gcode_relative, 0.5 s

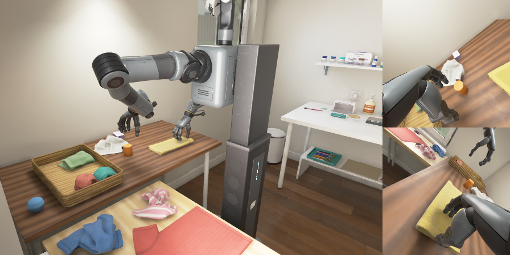R 399 -116 773, 0 0 -100, 7 100 0, 53, tips 17 12 124, 27 82 125, 6 82 125, -16 82 121. L 421 251 912, 1 0 -100, -100 0 -1, 69, tips 17 -4 123, 27 -89 124, 6 -90 124, -16 -90 121. Base. Camera -560 910 1378, 61 -70 -36, -75 -66 2

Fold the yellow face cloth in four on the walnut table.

T1 G91 G1 X-0.3 Y3.7 Z-5.4 A0.2 B0.5 C-0.5 S54.1
T1 M100 (thumb) -0.1 -1.0 0.0
T2 G91 G1 X0.3 Y0.1 Z-0.2 A0.0 B0.0 C0.0 S69.6
